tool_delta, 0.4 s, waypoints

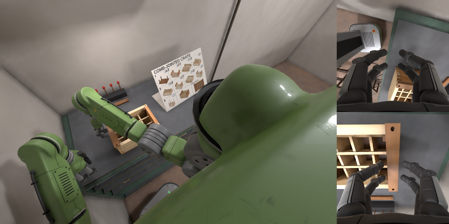R -310 646 328, 0 100 -1, -84 -1 -55, 38, tips 18 -27 147, 18 27 147, -18 26 147, -18 -26 146. L -353 625 130, 0 100 0, -68 0 73, 25, tips 18 21 146, 18 -21 146, -18 -20 146, -18 20 147. Base. Head -46 55. Camera 801, 0 82 57, 100 0 0

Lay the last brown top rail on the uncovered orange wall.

R488500489501499501501t500501500i500500500m500500500r500500500 L499500497500500500501t500500500i500500500m500500500r500500500 B500500500
